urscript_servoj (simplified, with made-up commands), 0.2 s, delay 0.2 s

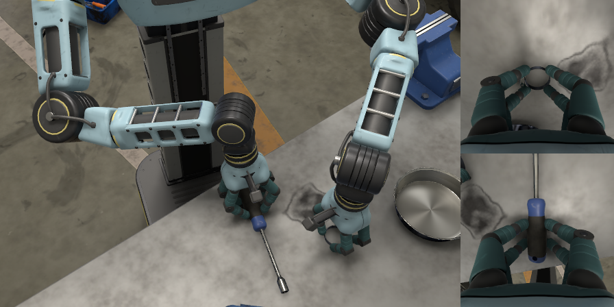R joints 46 19 -61 99 -137 94 -24, 466 -19 901, 19 10 -98, -5 -99 -12, 20, tips 19 -19 129, 19 17 129, -19 22 130, -19 -21 130. L joints 75 17 -86 58 -102 82 -130, 577 110 894, 0 0 -100, -99 -15 0, 22, tips 19 20 130, 19 -18 130, -19 -18 130, -19 19 130. Torso joints 746. Camera 903 -221 1726, -55 20 -81, 33 94 0
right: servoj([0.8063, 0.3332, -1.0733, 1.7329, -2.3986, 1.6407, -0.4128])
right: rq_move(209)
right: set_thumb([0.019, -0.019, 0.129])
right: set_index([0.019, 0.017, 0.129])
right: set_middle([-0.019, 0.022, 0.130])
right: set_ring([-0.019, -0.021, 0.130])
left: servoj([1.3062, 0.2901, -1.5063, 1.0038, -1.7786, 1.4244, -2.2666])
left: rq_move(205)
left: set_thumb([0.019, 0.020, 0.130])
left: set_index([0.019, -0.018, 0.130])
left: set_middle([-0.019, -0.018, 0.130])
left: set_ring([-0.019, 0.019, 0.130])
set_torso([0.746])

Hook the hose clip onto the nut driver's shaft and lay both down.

right: servoj([0.8488, 0.3534, -1.0483, 1.7905, -2.3418, 1.6790, -0.4752])
right: rq_move(243)
right: set_thumb([0.019, 0.001, 0.120])
right: set_index([0.019, -0.012, 0.113])
right: set_middle([-0.019, -0.014, 0.111])
right: set_ring([-0.019, 0.013, 0.113])
left: servoj([1.3307, 0.3423, -1.4652, 1.0641, -1.7277, 1.4570, -2.2779])
left: rq_move(239)
left: set_thumb([0.019, 0.015, 0.129])
left: set_index([0.019, -0.011, 0.128])
left: set_middle([-0.019, -0.011, 0.128])
left: set_ring([-0.019, 0.010, 0.128])
